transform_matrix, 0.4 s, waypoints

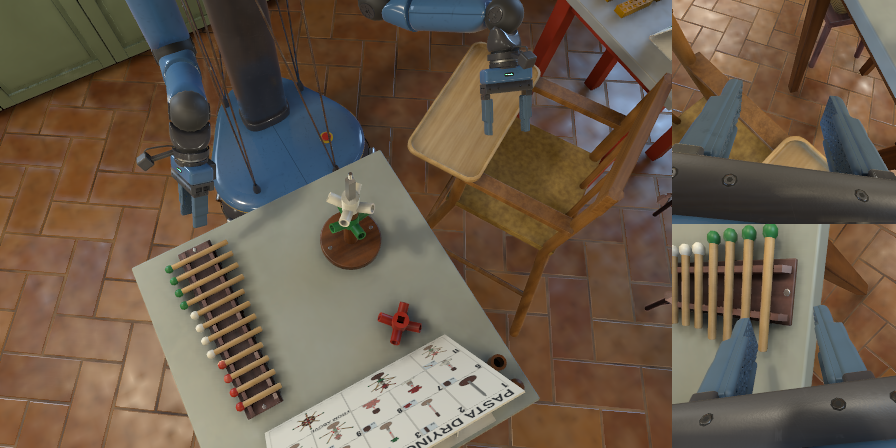R 454 -338 879, 47 -40 -79, -88 -23 -41, 48. L 615 325 916, 74 -30 -59, -41 -91 -5, 66. Base. Camera 980 -258 1859, -34 16 -93, 48 88 -3
right matrix: 0.020 -0.883 0.469 0.454 -0.887 -0.233 -0.400 -0.338 0.462 -0.408 -0.788 0.879; gripper: 0.048
left matrix: 0.525 -0.413 0.744 0.615 -0.284 -0.909 -0.304 0.325 0.802 -0.051 -0.595 0.916; gripper: 0.066
base: 0.000 0.000 0.000

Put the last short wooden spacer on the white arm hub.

right matrix: 0.021 -0.882 0.471 0.454 -0.885 -0.235 -0.401 -0.338 0.465 -0.408 -0.786 0.879
left matrix: 0.525 -0.413 0.744 0.616 -0.285 -0.909 -0.303 0.325 0.802 -0.053 -0.595 0.916
base: 0.001 0.002 -0.014
